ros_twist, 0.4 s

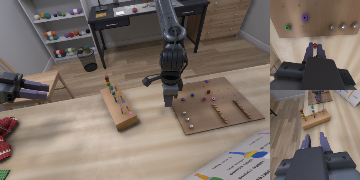R 210 -225 191, 6 85 -52, 100 -7 0, 30. L 307 218 46, 0 0 -100, 93 -36 0, 16. Base. Camera 648 17 512, -70 14 -70, 29 95 -10

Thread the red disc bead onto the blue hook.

right_twist: {linear: {x: 0.000, y: 0.000, z: 0.000}, angular: {x: 0.00, y: 0.00, z: 0.00}}
right_gripper: {position: 0.030}
left_twist: {linear: {x: -0.043, y: -0.108, z: 0.189}, angular: {x: 0.02, y: -0.01, z: -0.70}}
left_gripper: {position: 0.000}
cmd_vel: {linear: {x: 0.000, y: 0.000}, angular: {z: 0.000}}
